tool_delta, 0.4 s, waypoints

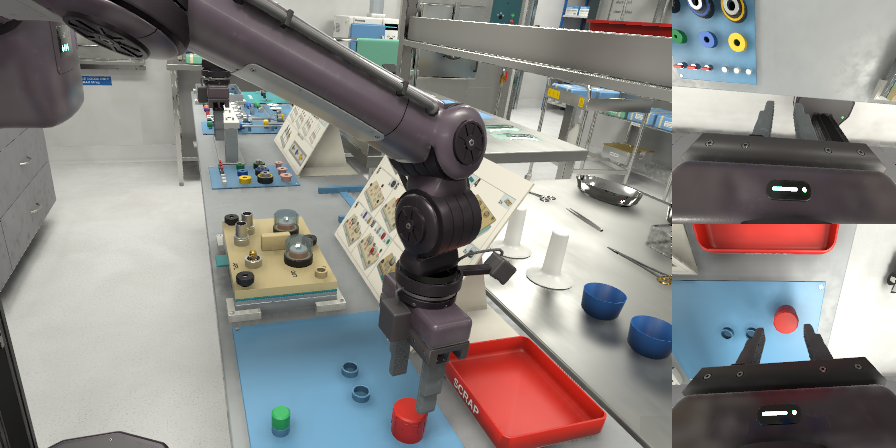R 110 394 450, 0 100 0, 37 1 -93, 54. L -271 299 1196, 0 100 0, 28 0 -96, 27. Base. Camera 1321, 2 40 92, 100 -6 0

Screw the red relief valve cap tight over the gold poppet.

R501504545500500498500 L500499500 B500500500
